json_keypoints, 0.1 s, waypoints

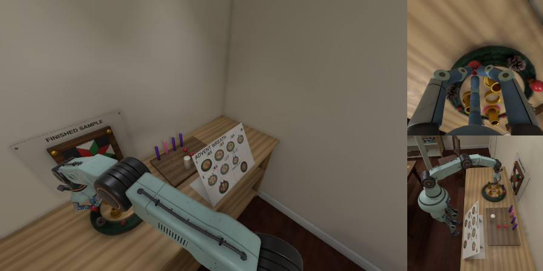R 674 242 90, 11 6 -99, 21 -98 -4, 10, tips 0 -14 145, 11 6 145, -11 6 145. Base. Camera 30 148 782, 56 -57 -60, -71 -70 0
{"arm": {"points": [660.2, 234.4, 209.4, 670.7, 256.5, 91.0, 677.1, 227.3, 89.9], "thumb": [0.0, -14.1, 145.2], "index": [10.9, 6.1, 144.7], "middle": [-10.8, 6.1, 144.6]}, "base": [0.0, 0.0, 0.000]}

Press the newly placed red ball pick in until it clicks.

{"arm": {"points": [660.8, 234.8, 209.0, 670.8, 256.0, 90.5, 677.3, 227.6, 89.5], "thumb": [0.0, -16.9, 146.6], "index": [13.7, 7.4, 147.0], "middle": [-13.6, 7.6, 146.9]}, "base": [0.0, 0.5, 0.000]}
